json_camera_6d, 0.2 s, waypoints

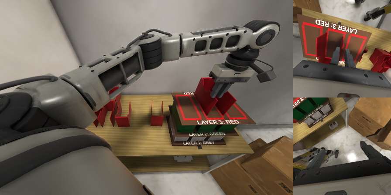R 424 254 62, 11 42 90, 96 20 -21, 110. L 287 -13 400, -1 73 68, -100 1 -2, 17. Base. Head 38 43. Camera 632, 0 -73 -68
{"right": {"position": [0.424, 0.254, 0.062], "rotation": [0.271, -0.886, 0.376, 0.956, 0.201, -0.215], "gripper": 0.110}, "left": {"position": [0.287, -0.013, 0.400], "rotation": [0.021, 0.680, -0.733, -1.000, 0.008, -0.021], "gripper": 0.017}, "base": [0.000, 0.000, 0.000], "head": [0.664, 0.751]}

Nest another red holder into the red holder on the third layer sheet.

{"right": {"position": [0.424, 0.253, 0.062], "rotation": [0.271, -0.886, 0.375, 0.956, 0.202, -0.215], "gripper": 0.110}, "left": {"position": [0.261, -0.035, 0.393], "rotation": [0.157, 0.672, -0.724, -0.988, 0.102, -0.120], "gripper": 0.020}, "base": [0.000, 0.000, 0.000], "head": [0.664, 0.751]}
